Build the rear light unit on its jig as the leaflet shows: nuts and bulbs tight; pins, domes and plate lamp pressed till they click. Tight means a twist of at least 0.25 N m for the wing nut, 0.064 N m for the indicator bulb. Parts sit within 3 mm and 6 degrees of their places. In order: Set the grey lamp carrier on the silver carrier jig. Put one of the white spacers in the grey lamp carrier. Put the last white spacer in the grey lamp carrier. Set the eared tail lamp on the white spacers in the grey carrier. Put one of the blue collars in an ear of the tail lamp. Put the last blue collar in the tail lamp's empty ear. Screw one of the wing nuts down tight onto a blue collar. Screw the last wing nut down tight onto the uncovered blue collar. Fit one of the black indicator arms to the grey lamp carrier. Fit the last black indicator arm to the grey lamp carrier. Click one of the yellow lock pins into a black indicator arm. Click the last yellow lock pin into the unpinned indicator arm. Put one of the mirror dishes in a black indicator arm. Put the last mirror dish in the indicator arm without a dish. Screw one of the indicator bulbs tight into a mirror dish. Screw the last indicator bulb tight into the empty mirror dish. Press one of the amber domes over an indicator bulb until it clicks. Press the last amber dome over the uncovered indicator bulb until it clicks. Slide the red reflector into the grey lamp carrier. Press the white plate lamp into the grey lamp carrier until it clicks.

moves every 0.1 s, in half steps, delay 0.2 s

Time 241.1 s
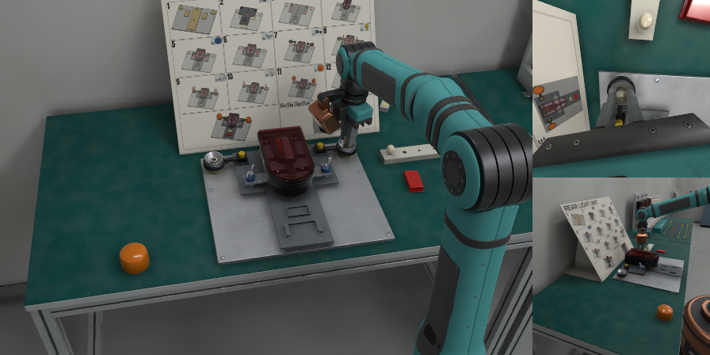C543 R554750547500600500536500407018

R500498498500642500500
R500498498500644500500
R501498497500644500500
R501498497500644500500
R502498499500642500500
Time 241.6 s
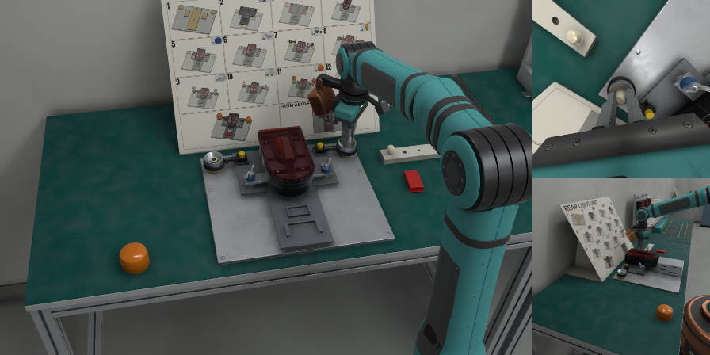C543 R554750547500600500443500418018

R501498498500642500500
R501498498500642500500
R501498498500644500500
R500498498500644500500
R500498498500644500500
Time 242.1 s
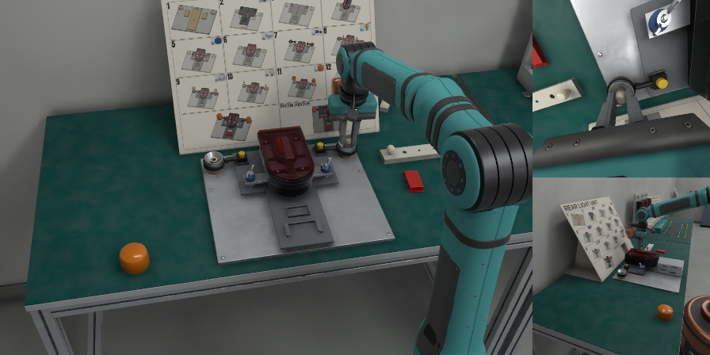C543 R554750547500600500400500501018

R499498498500642500500
R502498499500642500500
R502498499500642500500
R501498498498644499500
R501496498498644499500
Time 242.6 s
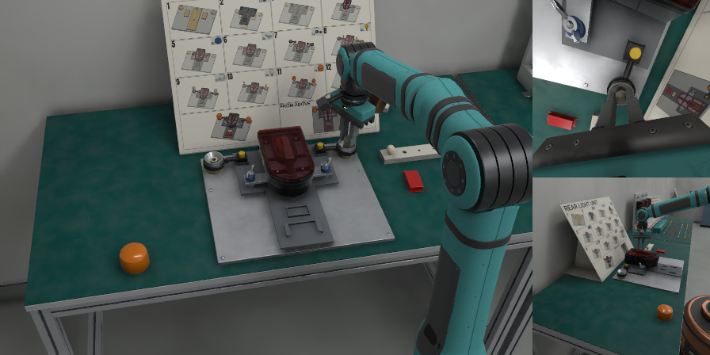C543 R554750547500600500445500583018

R501496498500644500500
R500496498500642500500
R500496498500642500500
R500496500500642500500
R502496499500636500500
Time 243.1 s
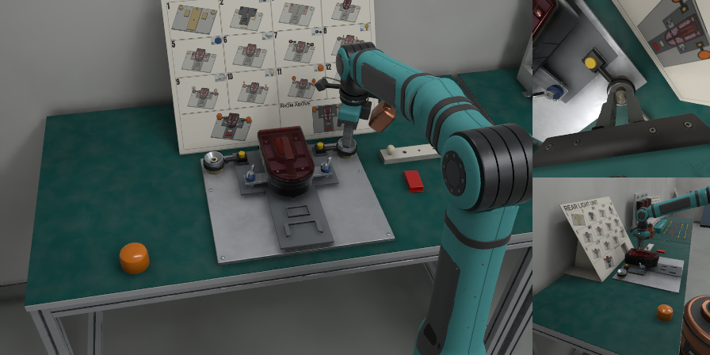C543 R554750547500600500538500592018

R502498499500600500500
R501498498499558502500
hold
hold
R501496498500502500500
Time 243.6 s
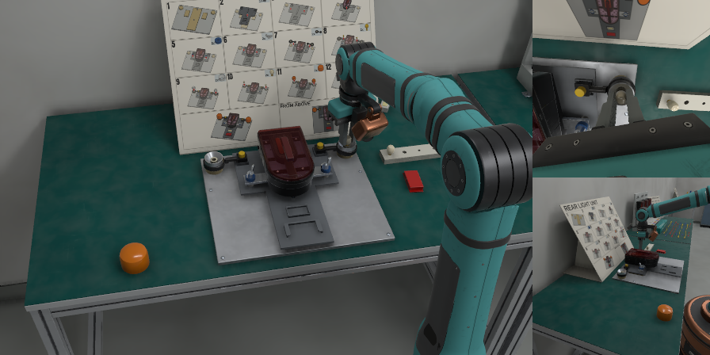C543 R554750547500600500589500545018

hold
hold
R501496498500500500508
hold
R501498498500492500500
R501498498500456500500
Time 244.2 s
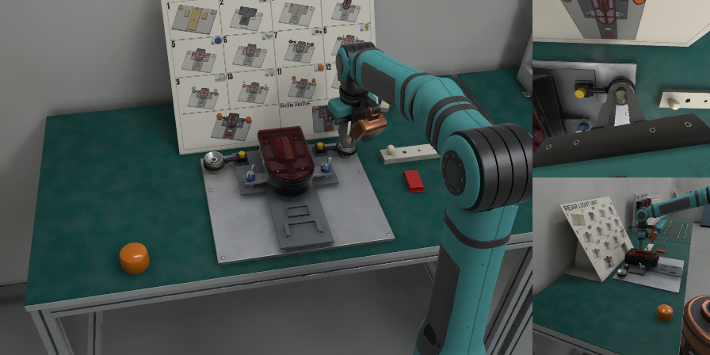C543 R554750547500600500590500543026

R501498498500414500500
R501498498500382500500
R498498499500366500500
R499498499500360500500
R499498498501358502500
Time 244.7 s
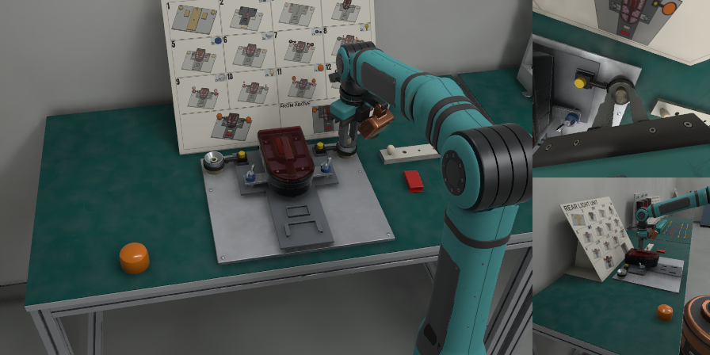C543 R554750547500600500570500572026

R501498497501358502500
R502498498502358500500
R502498498502358500500
R500496498500356500500
R501496498500356500500
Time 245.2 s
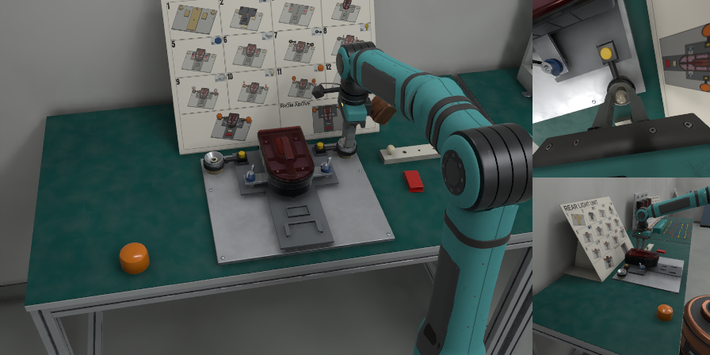C543 R554750547500600500481500598026

R501498498500356500500
R501498499501358501500
R499498498501358502500
R499498498500358500500
R500498498500358500500
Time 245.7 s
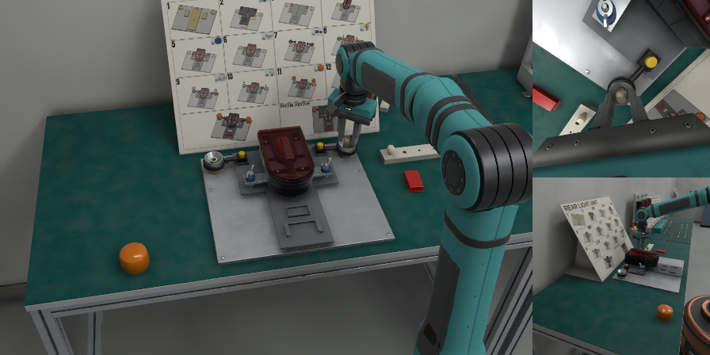C543 R554750547500600500408500539026

R500498498500356500500
R502498498500356500500
R501496498500356500500
R501496498500358500500
R501498499500358500500
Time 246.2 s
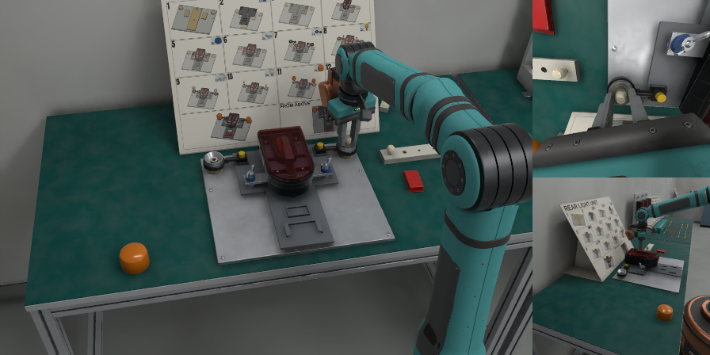C543 R554750547500600500416500446026

R502498499500358500500
R500498500498358501500
R500498498498358500500
R500498498500356500500
R500498498500356500500
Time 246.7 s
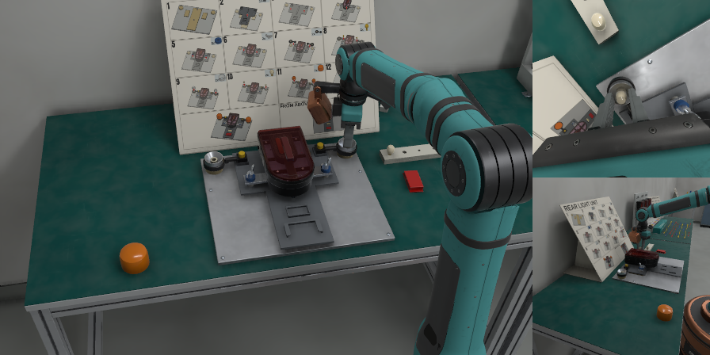C543 R554750547501600500498500400026

R501496498500356500500
R501498498500358500500
R501498499500358500500
R500498497500364500500
R499498498500400500500
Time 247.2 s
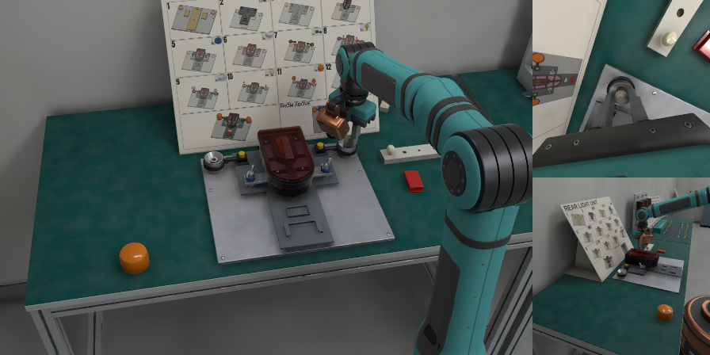C543 R554750547500600500582500442026

hold
R500498500500476500500
R500498498500492500490
hold
R500498498
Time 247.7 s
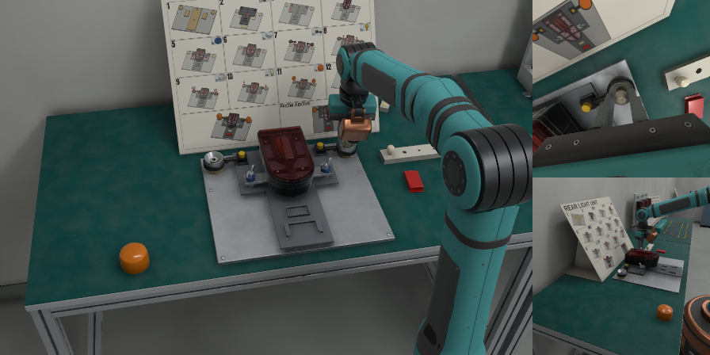C543 R554750547500600500600500501026

hold
hold
R500500498500500500497
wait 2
R502502498500544500500
R502502498500588500500
R502502498500622500500
R502500498500636500500
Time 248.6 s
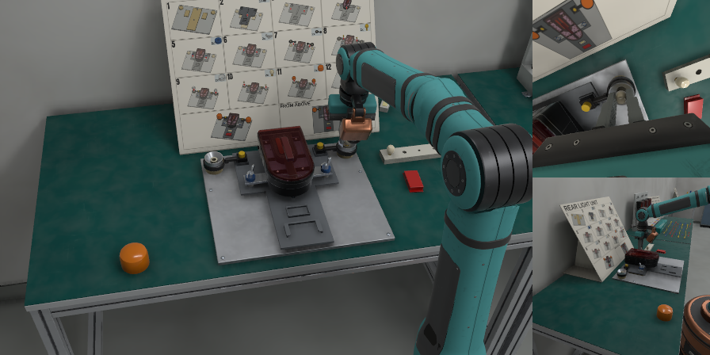C543 R554750547500600500600500498018

R500500500500642500500
R500500500500644500500
R502500499500646500500
R501500498500646500500
R501500498500644500500
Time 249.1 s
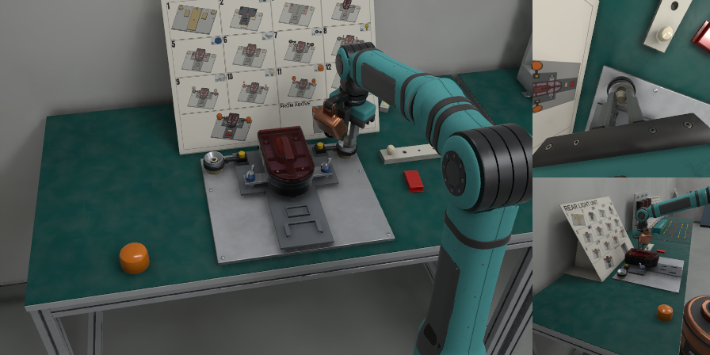C543 R554750547500600500562500422018

R501500498500644500500
R500500498500644500500
R500500498500644500500
R501500497500644500500
R501500497500644500500
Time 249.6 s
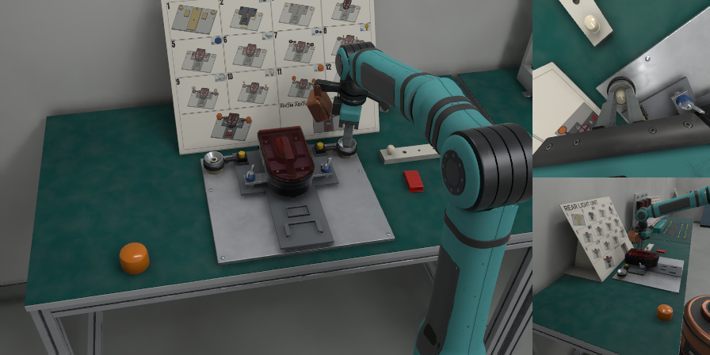C543 R554750547500600500470500405018

R502500499500644500500
R501500498500644500500
R501500498500644500500
R501500498501644498500
R500500498500644498500
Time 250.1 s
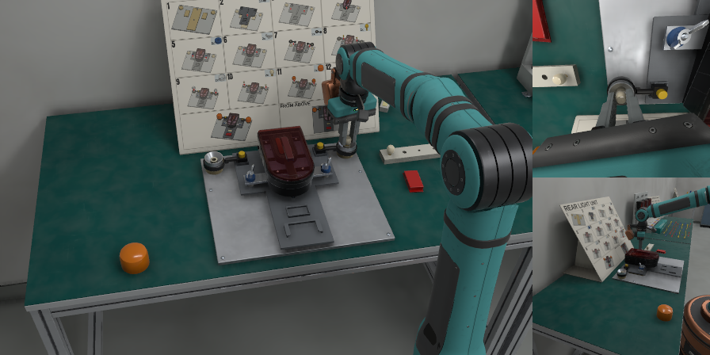C543 R554750547500600499404500472018

R500500498500644500500
R501500497500642500500
R502500499500642500500
R502498499500644500500
R501498498500644500500
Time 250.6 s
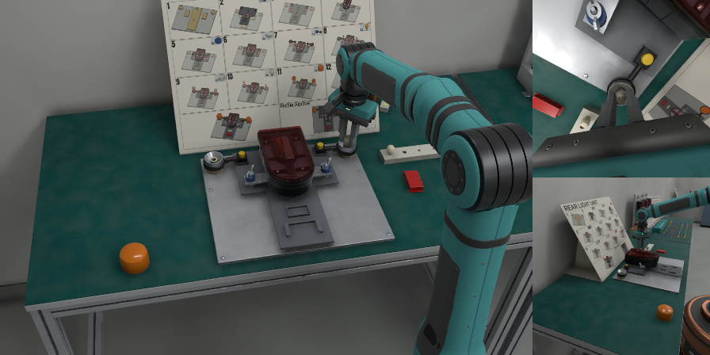C543 R554750547500600500424500564018

R498498499500644500500
R498498499500636500500
R498498500500600500500
R500498500500560500500
R500498500500526500500
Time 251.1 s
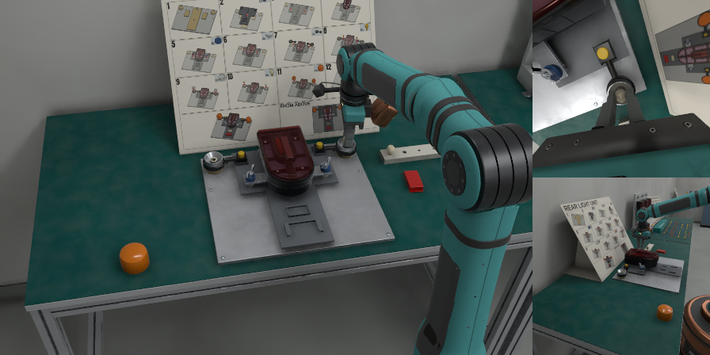C543 R554750547500600500509500600019

hold
hold
hold
R501498497500500500510
hold
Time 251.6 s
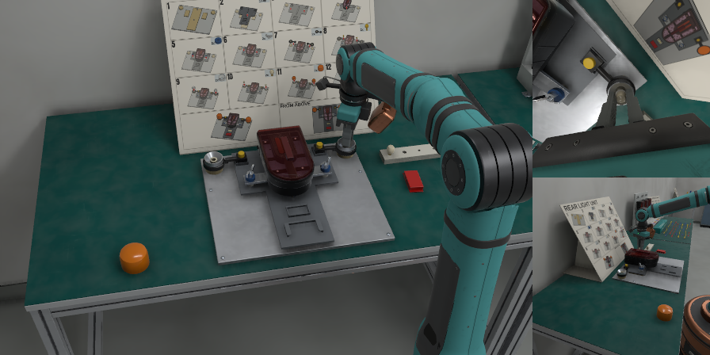C543 R554750547500600500534500594018

hold
hold
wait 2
R502478499500496500500
R506458498500488500500
R518442498500466500500
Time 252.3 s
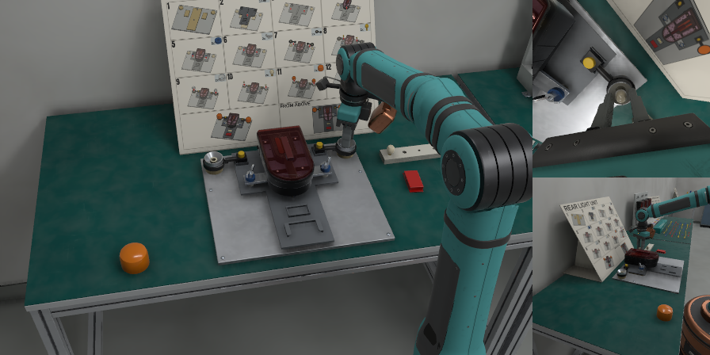C543 R554750547500600500534500594028

R530440496502444499500
R543452496500418500500
R552466495500400500503
R558484495500390500500
R560496495500384500500
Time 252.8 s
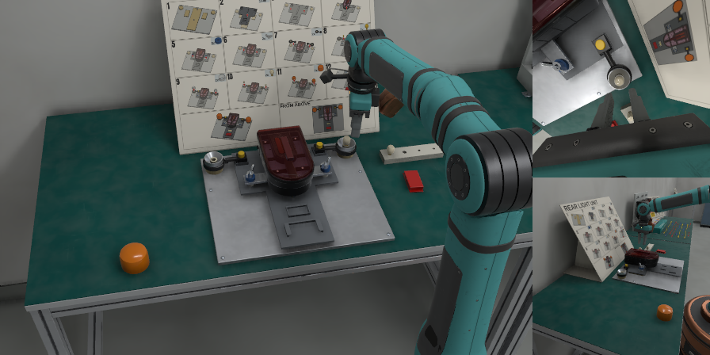C543 R559741547500600500503500600028

R560506494502382500500
R562510495502382501500
R561516494500382500500
R561520495501384498500
R556524493501392499500
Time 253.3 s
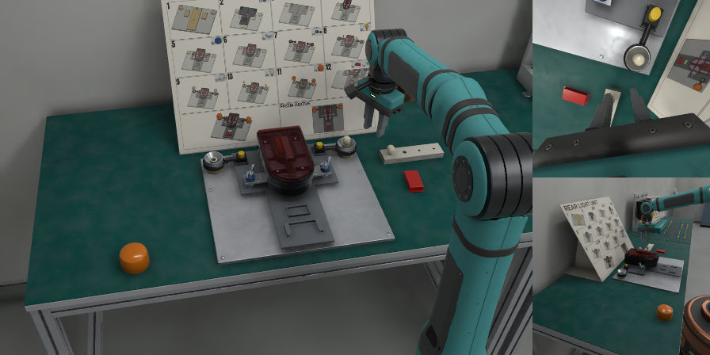C543 R571741546499600500431500572031

R549524495502404499500
R540522496500424500500
R529518498500444500500
R518512497500466500500
hold
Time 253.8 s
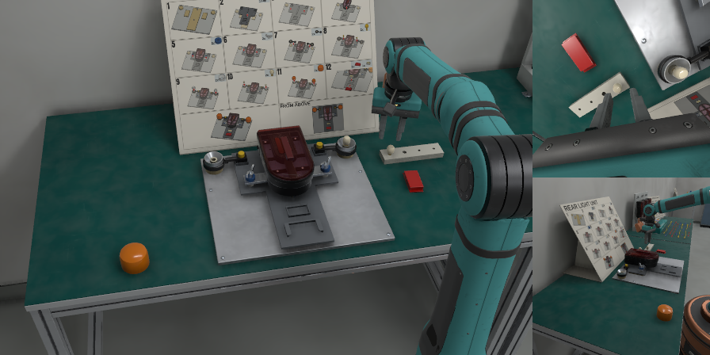C543 R581746545500600500401500514031

hold
hold
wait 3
R500518498
R498538498
R498550500
